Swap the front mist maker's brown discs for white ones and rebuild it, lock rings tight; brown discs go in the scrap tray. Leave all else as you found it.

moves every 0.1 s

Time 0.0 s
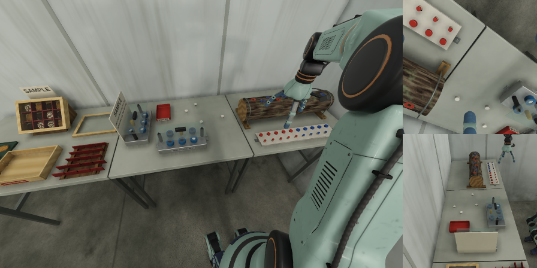C550 R592601363501600500403501475142t500418647i571541647m429541647e560520283

hold
B503501500
B512502500
B525505500
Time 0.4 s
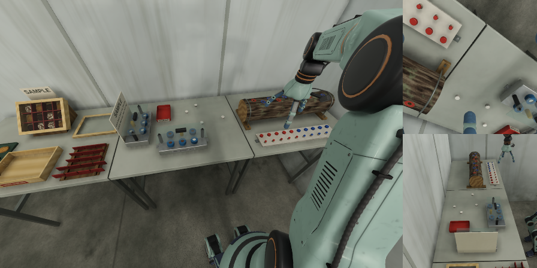C550 R592601363501600501403501474142t500418647i571541647m429541647e560520284

B537507500
B546509500
B554511500
B559512501
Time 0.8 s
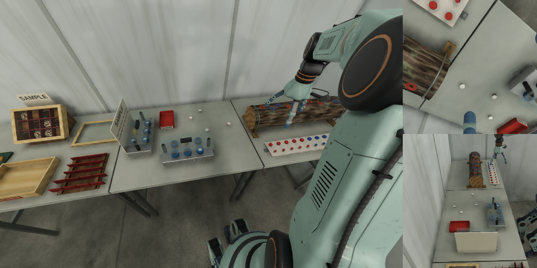C550 R592601363501600501403501474142t500418647i571541647m429541647e561520281

B562512501
B561512500
B559511500
B554510500
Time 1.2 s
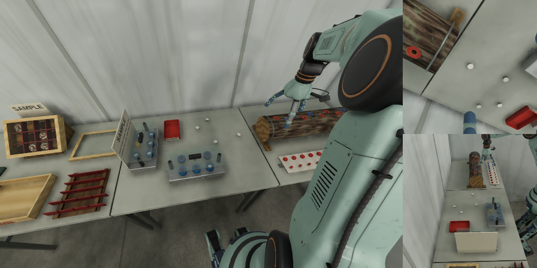C550 R592601363501600500403501475142t500418647i571541647m429541647e562520281

B548509500
B539508500
B527506500
B515503500
